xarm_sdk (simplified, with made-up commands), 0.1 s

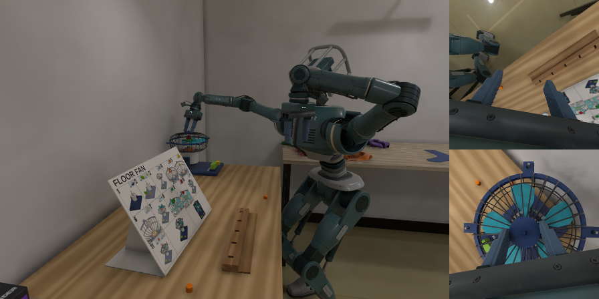R 555 -513 247, 37 20 -91, 46 -89 0, 49. L 369 301 331, 1 -1 -100, 99 16 0, 68. Base. Camera 914 1059 507, -34 -91 -23, -94 35 0
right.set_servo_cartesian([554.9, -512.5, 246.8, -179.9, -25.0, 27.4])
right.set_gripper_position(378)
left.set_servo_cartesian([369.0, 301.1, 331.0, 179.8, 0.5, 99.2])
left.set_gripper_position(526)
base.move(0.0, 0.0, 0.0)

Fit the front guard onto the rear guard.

right.set_servo_cartesian([555.0, -512.5, 247.0, -180.4, -24.8, 27.6])
right.set_gripper_position(494)
left.set_servo_cartesian([368.8, 301.1, 331.0, 179.8, 0.4, 99.2])
